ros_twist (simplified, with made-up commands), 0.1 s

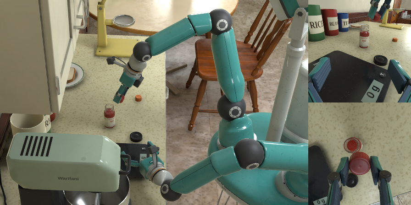R 338 -521 146, 20 -30 -93, -91 -40 -7, 38. L 446 -314 86, -22 -98 -3, -98 22 0, 96. Camera 1358 641 1362, -56 -54 -63, -72 70 4

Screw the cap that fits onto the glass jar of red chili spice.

right_twist: {linear: {x: 0.061, y: -0.006, z: -0.044}, angular: {x: 0.02, y: 0.24, z: 0.36}}
right_gripper: {position: 0.028}
left_twist: {linear: {x: 0.000, y: 0.000, z: 0.000}, angular: {x: 0.00, y: 0.00, z: 0.00}}
left_gripper: {position: 0.096}
